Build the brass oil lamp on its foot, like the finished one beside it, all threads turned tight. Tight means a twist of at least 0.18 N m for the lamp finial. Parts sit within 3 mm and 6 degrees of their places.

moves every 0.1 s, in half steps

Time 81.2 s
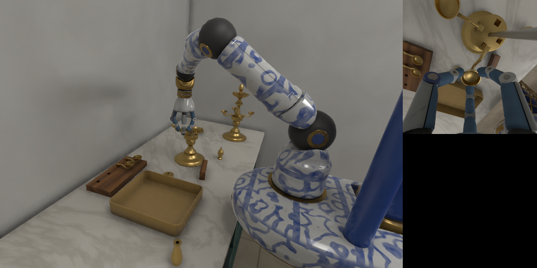C522 R487591483500600504592502460029t500479646i520512646m481512646e511498408

R500510500
R500504500
hold
hold
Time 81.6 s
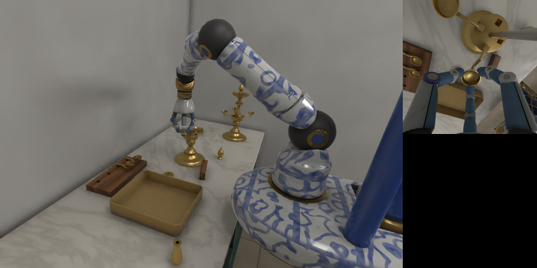C522 R487592483500600504592502460029t500479646i520512646m481512646e511499409

R500506500
R500514500
R500516500e493510499
R500512500e493510499
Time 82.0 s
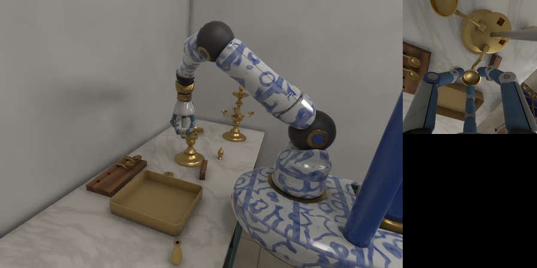C522 R487595483500600504592502460029t500479646i520512646m481512646e510500409

R500510500
Rt500509497i487494495m513493494
R500502500t500503499i496498498m505498498
Rt500499500i501500500m499500500
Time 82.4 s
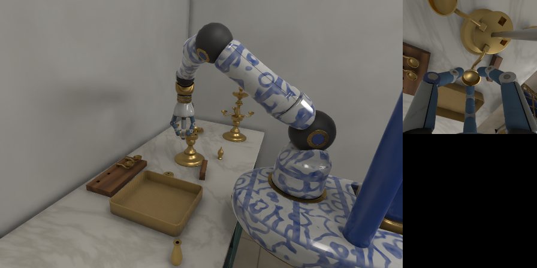C522 R487596483500600504592502460030t500478646i521512646m480512647e509501409

Rt500499500i501501500m499501500
Rt500498500i501501500m499501500
Rt500498500i502501500m499501500
Rt500494500i505503500m495503500
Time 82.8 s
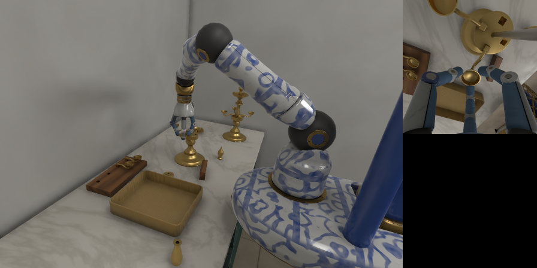C522 R487596483500600504592502460035t500475647i523514646m478514647e509501409

Rt500493500i506503500m494503500
Rt500494500i503502501
hold
hold
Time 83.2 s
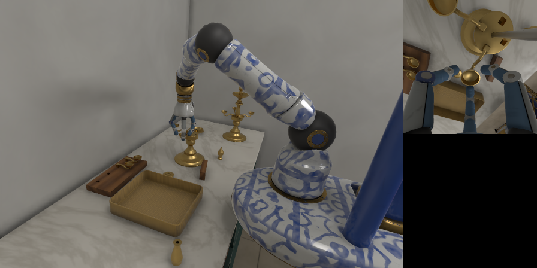C522 R487596483500600504592502460047t500469647i527516647m473516647e509501409

Ri501500500
hold
hold
R500484500t500501500i499500500m500499500
